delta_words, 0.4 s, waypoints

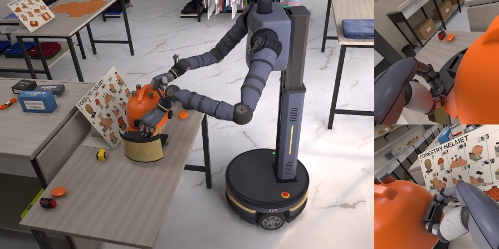R -245 937 1622, -23 42 -88, -97 0 25, 29, tips 16 24 124, 25 69 126, 6 69 125, -10 43 56, -22 42 51. L -269 968 1325, -23 97 10, 77 12 63, 20, tips 17 -30 124, 23 -66 125, 6 -64 125, -10 -40 64, -21 -39 58. Base. Camera 1163, -5 58 81, 100 9 0

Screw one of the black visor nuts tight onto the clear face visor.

R down 1 tipaway 0 close 15t505544480i496476492m500478490r500499500l500500500 L up 1 near 2 tipaway 1 cw 32 tipleft 1 close 16t500499500i499501500m500501500r500500499l501500499 B500500500
